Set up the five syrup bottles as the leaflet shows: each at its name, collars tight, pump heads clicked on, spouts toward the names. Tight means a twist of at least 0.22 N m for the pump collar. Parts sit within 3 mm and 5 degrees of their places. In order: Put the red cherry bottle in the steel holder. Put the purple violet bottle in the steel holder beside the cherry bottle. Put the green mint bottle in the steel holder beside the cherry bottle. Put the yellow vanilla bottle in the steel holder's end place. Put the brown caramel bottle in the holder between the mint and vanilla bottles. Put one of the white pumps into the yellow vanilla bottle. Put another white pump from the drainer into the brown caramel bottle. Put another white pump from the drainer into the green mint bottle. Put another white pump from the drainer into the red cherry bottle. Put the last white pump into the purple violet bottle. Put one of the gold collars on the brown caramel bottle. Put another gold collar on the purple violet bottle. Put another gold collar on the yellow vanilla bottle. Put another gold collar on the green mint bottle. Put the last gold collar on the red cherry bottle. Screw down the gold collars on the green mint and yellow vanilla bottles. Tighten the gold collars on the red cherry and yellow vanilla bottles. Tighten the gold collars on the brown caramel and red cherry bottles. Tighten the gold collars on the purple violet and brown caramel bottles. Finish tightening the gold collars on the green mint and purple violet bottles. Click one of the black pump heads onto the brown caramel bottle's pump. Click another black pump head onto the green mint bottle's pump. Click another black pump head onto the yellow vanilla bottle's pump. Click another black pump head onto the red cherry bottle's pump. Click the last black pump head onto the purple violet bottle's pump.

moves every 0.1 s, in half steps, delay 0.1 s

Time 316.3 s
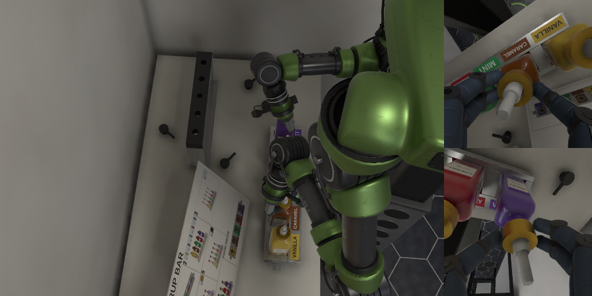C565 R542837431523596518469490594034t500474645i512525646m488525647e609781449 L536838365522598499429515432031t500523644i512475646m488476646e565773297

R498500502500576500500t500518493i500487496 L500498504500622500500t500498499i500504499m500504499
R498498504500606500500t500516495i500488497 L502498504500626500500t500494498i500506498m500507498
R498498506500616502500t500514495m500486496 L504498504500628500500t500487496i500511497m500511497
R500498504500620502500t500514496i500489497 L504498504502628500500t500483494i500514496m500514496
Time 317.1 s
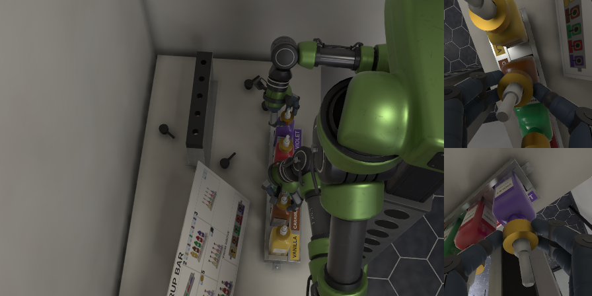C565 R542838431527595487572489569031t500476644i512523646m488525646e626774440 L536838366502597477422516561030t500523644i512476646m488476646e552766282

R502498504500604502500t500511497 L504498500502596498500t500485495i500513496m500514496
R502498502502570502500t500510497i500492498m500489497 L504498500502564500500t500487496i500512497m500512496
Rt500509497m500490497 L502498502t500489497i500510497m500511497
Rt500508498i500493499m500491498 Lm500510497
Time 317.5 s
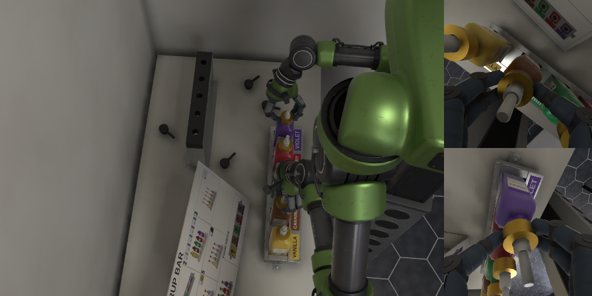C565 R542837431516595475597489521031t500476645i512523646m488525646e635769439 L537838366490597480462515591030t500524644i512476646m488477646e555762278

Ri500494499 L498498502500502498500t500490497i500509497m500509497
R498500502500500500500 Lt500491498i500508498
Rt500508498m500492498 L500500500m500508498
R500500500t500507498i500495498
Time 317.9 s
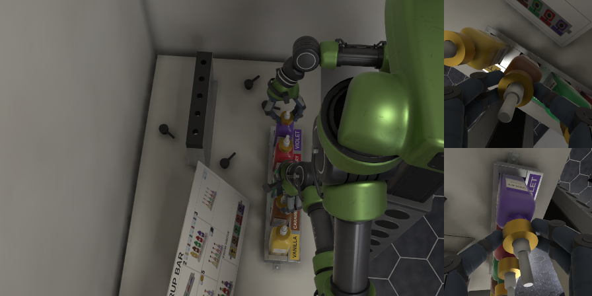C565 R542837432515596475598490519031t500476645i512523646m488525647e635769439 L537838366491598480464515592031t500524645i512476646m488477646e556762278

Rm500493498 Lt500491498i500507498
Rt500506499i500496499 Lt500493498i500506498m500507498
Rt500503500i500498500m500497500 Lt500497499i500503499m500503499
Rt500499500i500500501m500501500 L500500500500498500500t500501500i500499500m500499500
R500500500500476500500t500498500i500502500m500502500 L498500500500478500500t500502500i500498500m500498500
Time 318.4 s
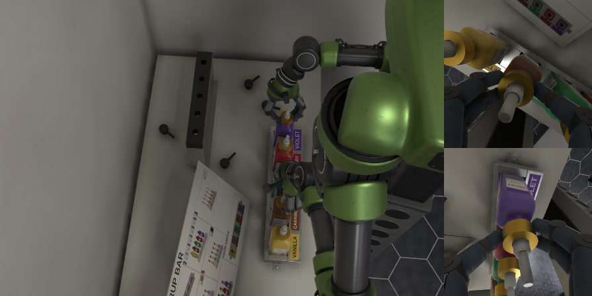C565 R542837431515596475598490519033t500475645i512524646m488526647e635769439 L537838366491598480464515592033t500525645i512475646m488476646e556762278

R498500498500444500500t500497500i500503500m500503500 L498500500500450500500t500503500i500497500m500497500
R498500498500410500500t500497500 L496500500498420500500i500497500
R496500496500390500500 L494498500500398500500m500498500
R496500496500382500500i500501500 L492498502500386500500t500501500m500498500
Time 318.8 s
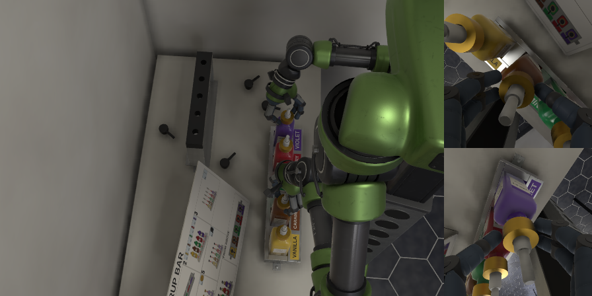C565 R542838431524596484582489557039t500471645i512527647m488528647e628773439 L537838366499598478433516572038t500528645i512472646m488473646e553765281

R498500496498380500500 L494500500500378500500
R500498496498380498500 L496500500498374500500t500501500
R502498496498378498500 L498500498498374500500
R502498496500378498500t500499500 L498498496498374502500t500501501
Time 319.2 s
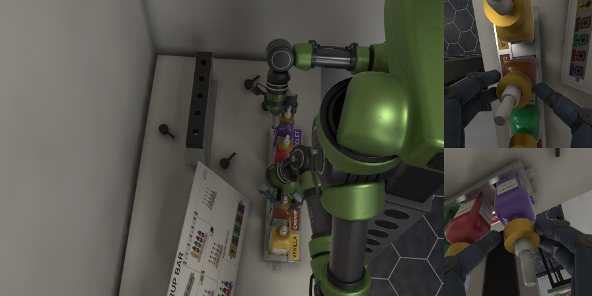C565 R542838431529596503526490596040t500471645i512528647m488529647e616779445 L536838366514598483402516510040t500529645i512472646m488471647e557770289

R504498496500380498500 L498500494498374500500
R502498496500408498500i500501500 L500500494498372500500i500499500
R502498498498446498500 L500500496498374500500
L502498498498404500500
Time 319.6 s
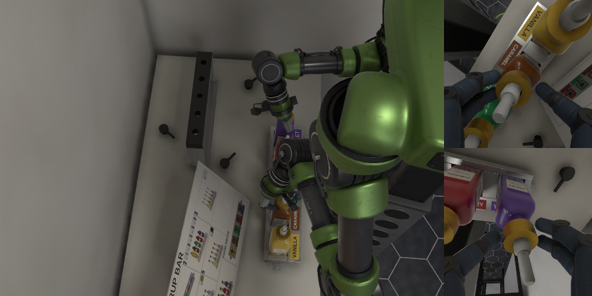C565 R542837431523596518469489595041t500470645i512529647m488529647e609781449 L536838365522598497421516441041t500530646i512471646m488471647e565773296

L500498500498444500500
R502500500500500500500
R500500500 L500500500
hold
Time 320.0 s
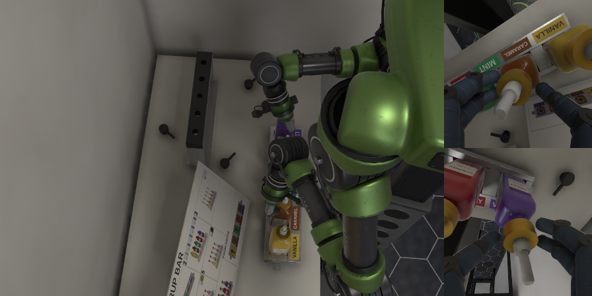C565 R542837431523596518467490594042t500470645i512529647m488529647e609781449 L536838365522598502438516423041t500530646i512471646m488471647e567774298

hold
Rt500505500i500495500m500495500 Lt500495500i500505500m500505500
R502500500500502500500
Rt500501500i500499500m500498500 L502500500500502500500i500501500
R502500500500508500500t500507498i500495499m500494498 L502500500500508500500t500494498i500504499m500504499
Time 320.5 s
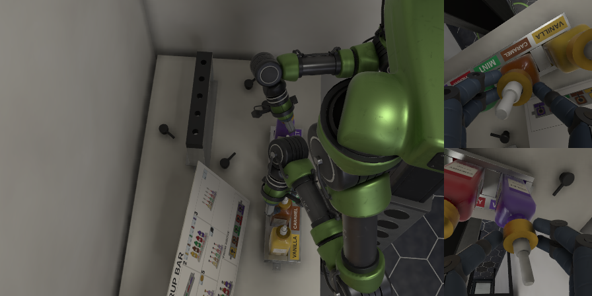C565 R542837431523596518468490594035t500474645i512525647m488526647e609781449 L536838365522597502438516423034t500526646i512473647m488474647e567774298

R500500502500540500500t500512496i500491498m500489497 L500500502500542500500t500489496i500508498m500508498
R498500504500576500500t500515495i500489497m500487496 L500500502500580500500t500489495i500510497m500509497
R498500504500606500500t500513496 L500500504500612500500t500488496i500512497m500511497
R498500504500618500500t500513496i500490497 L502500504500624502500t500493498i500508498m500508498
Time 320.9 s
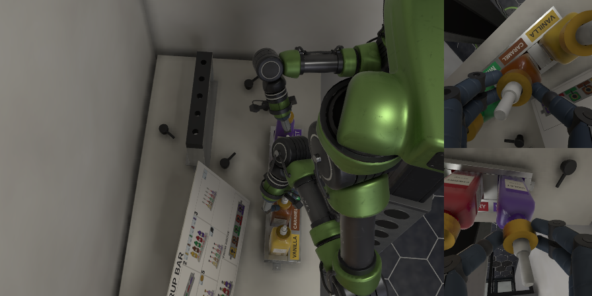C565 R542838431528596509502490599031t500476644i512523646m488525646e613780446 L536838365522597494415516450031t500523644i512474646m488475646e563773295

R500500504500620500500i500491498m500488497 L502498506502628502500t500490498i500511498m500510498
R500500504500620502500t500512497 L504498504502628500500t500487496i500512497m500512497
R502500504502620502500t500511497i500492498m500489497 L504500504502628500500t500485496i500513497m500513497
R502500504502620502500 L504500502500626500500t500487496i500511497m500511497
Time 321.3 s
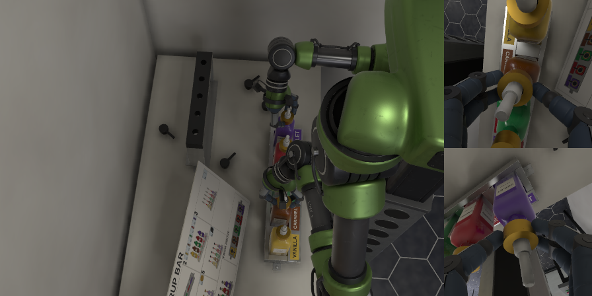C565 R542838431528595489565490575031t500476645i512524646m488525647e623776441 L536838366512597481404516521030t500523645i512475646m488476646e556770288

R504500504502616500500t500510497i500492498m500490497 L504500502502624500500t500488496i500510497m500510497
R502500504500604502500t500509498i500493498 L504500500502620500500t500490497i500509498m500509498
R502500502500572502500m500490498 L506500500502610500500t500491498i500508498m500508498
L504500500502596500500t500492498m500507498
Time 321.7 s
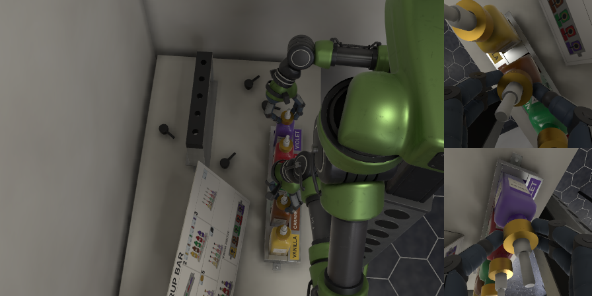C565 R542838432517595475596490524031t500476645i512524646m488525647e634769438 L536838366497597478440516578031t500523645i512475646m488476646e553764281

Rt500509498m500491498 L502500500502564500500t500492498i500507498
Rt500508498i500494499 Lt500493498m500506498
Rt500507498m500492498
Ri500495499
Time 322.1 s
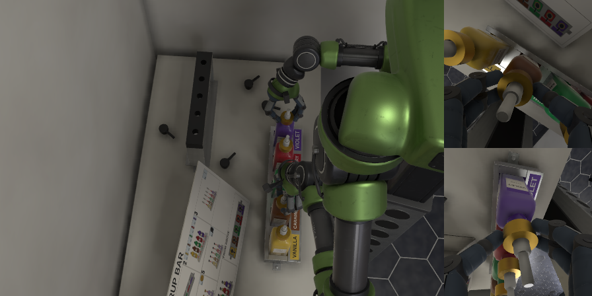C565 R542838432515596475598490519032t500476645i512524646m488525647e635769439 L537838366490598480464515592031t500524645i512475646m488476646e555762278

Rt500506498m500493498 Lt500492498
Ri500496499 Lt500491497m500507498
Rt500503499i500498499m500497499 Lt500496499i500504499m500504499
Rt500501500i500499500m500500501 L500500500t500501500i500501500m500500501
R498500500500482500500t500499500i500501500m500501500 L500500500500484500500t500502500i500499500m500498500
R498500498500450500500t500497500i500503500m500502500 L498500500500458500500t500503500i500497500m500497500
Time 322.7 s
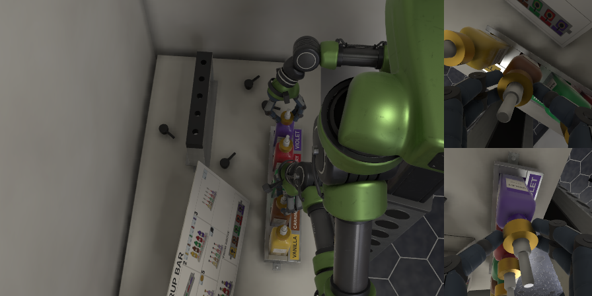C565 R542838432515596475598490520034t500475645i512525646m488526647e635769439 L537838366491598480464515592033t500525645i512474646m488475647e555762278

R498500496500418500500t500497500i500503500m500503499 L496500500500426498500i500497500m500497500
R496500496500394500500m500503500 L494500500500402498500i500498500m500498500
R496498496500384500500i500502500 L494500500500386500500
R498500496500380498500t500499500m500501500 L494500500498378502500
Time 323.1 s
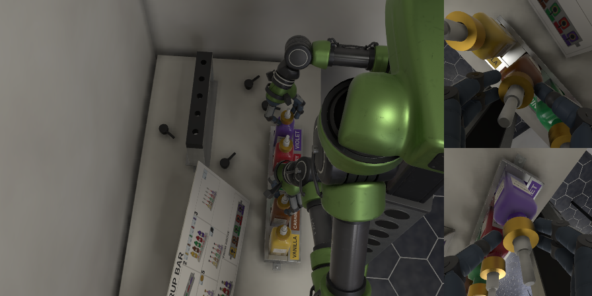C565 R542838431524596485578490561039t500472645i512528646m488529647e625774440 L536839366501598479429516569038t500528645i512472646m488473646e554766282

R500498496500380498500t500499500 L496498500498374502500t500502500
R502500496498378498500 L498498500498374500500
R502498496498378498500t500499500 L498498498498374500500
R504500496498378498500 L498500496498374500500
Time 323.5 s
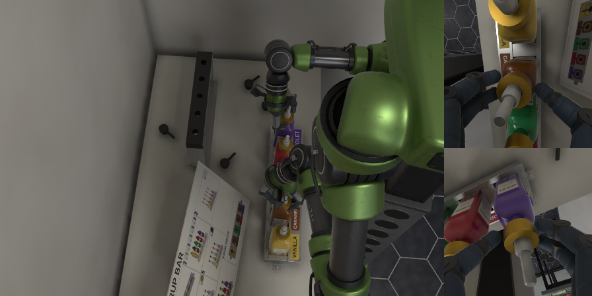C565 R542838431528596505520489597041t500471645i512529646m488529647e614779446 L536838366515598484401516504040t500529645i512472646m488472646e558771290

R502498496500402498500 L500500494498374500500
R502498498500440498500 L500500494498374500500
R502498500500474498500 L500500496498396500500
R502500500 L500500498498436500500m500499500
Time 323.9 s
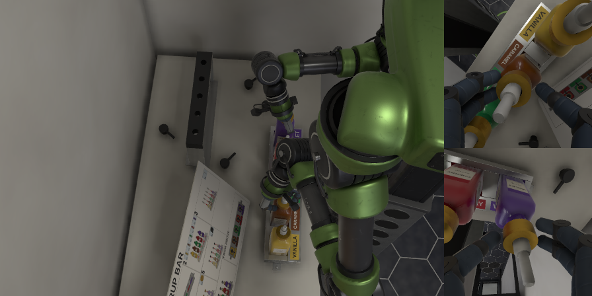C565 R542837431523596518469489594042t500470645i512529646m488529647e609781449 L536839365522597498424516437041t500530645i512472646m488472646e566773297

hold
hold
L500500500500498500500
hold
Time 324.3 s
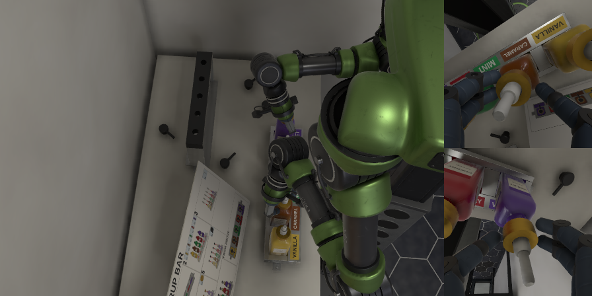C565 R542838431523596519467489594042t500470645i512529646m488529647e609781449 L536839365522598502437515423041t500530645i512471646m488471646e567774298

hold
Rt500503500i500496500m500496500 Lt500497500m500504500
R500500500500502500500t500504501i500495500m500495500 L502500500500502500500t500496500m500505500
Rm500495500
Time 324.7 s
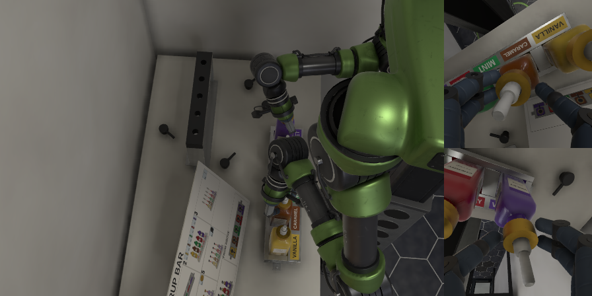C565 R542838431523595519467489594037t500473645i512526646m488527647e609781449 L536839365522598502438516423038t500527645i512471646m488473647e567774298

R500500500500508500500t500508498i500494498m500494498 L502500500500510500500t500494499i500506499m500505499
R500500502500540500500t500515495i500489497m500488497 L500500502500542500500t500483494i500515496m500514496
R498500502500576502500t500512496i500491498m500490497 L500500504500580500500t500480492i500518495m500517495
R498500504500606502500i500491498m500489497 L500500504500610500500t500487495i500511497m500511496
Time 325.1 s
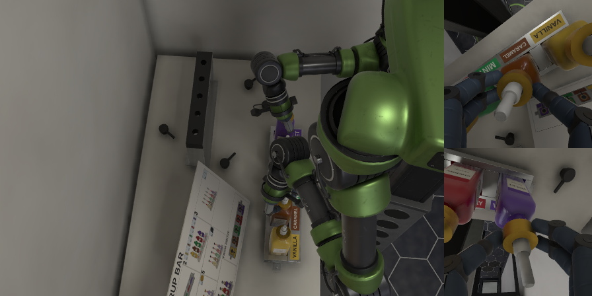C565 R542838431526595514485489598031t500476645i512523646m488524646e611781448 L536839365522597498424516437030t500523644i512475646m488475646e565773297

R498498504500618502500t500510497i500492498m500490498 L502498506500622500500t500487496i500513497m500513496
R498498504500620500500t500509497i500493498m500491498 L502498504500626500500t500486496i500514497m500514497
R500500504500620500500i500493499 L504498504502628500500t500484495i500515496m500515496
R500500504500620502500t500508498i500494499m500492498 L504498504502628500500t500482494i500516496m500516496
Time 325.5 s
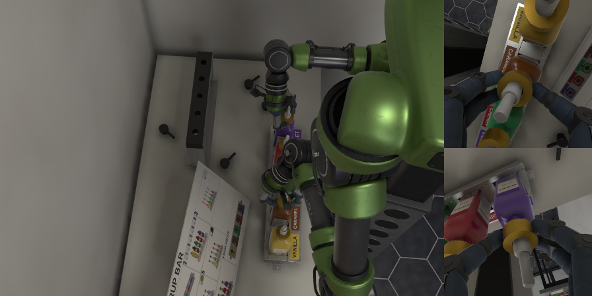C565 R542838431530595494551489585031t500476645i512523646m488524646e620777442 L536839366515597483401516502030t500523644i512475646m488476646e558771290

R502500504500620502500t500507498 L504500502502626500500t500484495i500514496m500514496
R502500504502616502500 L504500502502624500500t500486495i500513496m500513496
R502500504502604502500t500506498m500493498 L504500500502620500500t500487496i500511497m500511497
R502498502502570502500t500506499i500494499 L504500500502612500500t500489497
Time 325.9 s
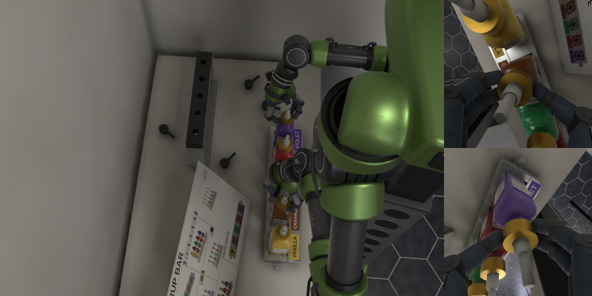C565 R542838432520595477593489534031t500476645i512524646m488524647e632771439 L536839366501597477428516567030t500523644i512475646m488476646e553766283

R500498502500536502500 L504500500502596500500i500510497m500510497
L502500500502564500500t500490497
Rt500505499i500496499m500495499 Li500509497m500509497
Rt500503499i500498499m500496499 Li500509498m500508498
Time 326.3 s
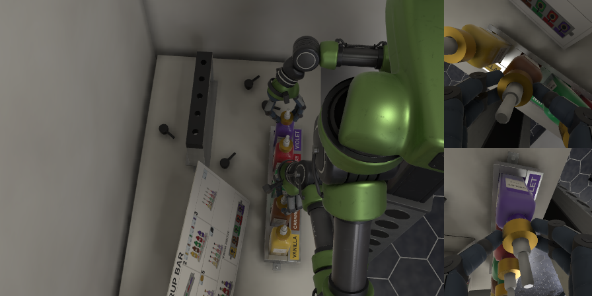C565 R542838432515596474598490519032t500475645i512523646m488524646e635769439 L537839366490597480463515592031t500524644i512475646m488476646e555762278

R500500500m500497499 Li500508498
Rt500502499 Lt500489497i500509498m500509498
Rt500503499m500496499
Rt500502500i500499500m500498500 Lt500495499i500505499m500505499
Rt500501500i500500501m500500501 Lt500501500i500501500m500501500
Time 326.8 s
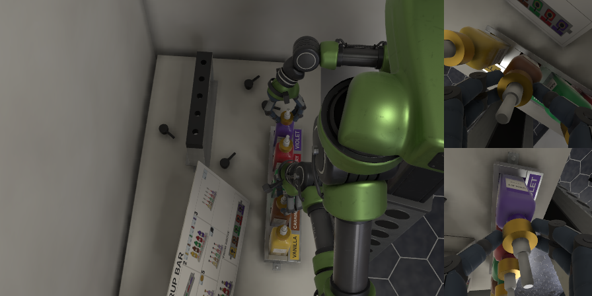C565 R542838432515596475598490519033t500475645i512524646m488525647e635769439 L537839366491598480464515592032t500524645i512475646m488476646e556762278

R498500500500482500500t500499500i500502500m500502500 L500500500500484500500t500501500i500499500m500499500
R498500498500450500500t500497500i500503500m500503500 L498500500500458500500t500502500i500497500m500497500
R496500496500416500500t500496500i500503500 L496500500500426500500t500502500i500497500m500497500
R496500496500394500500i500502500 L494500500500402500500
R496500496500384500500 L494500500500386500500
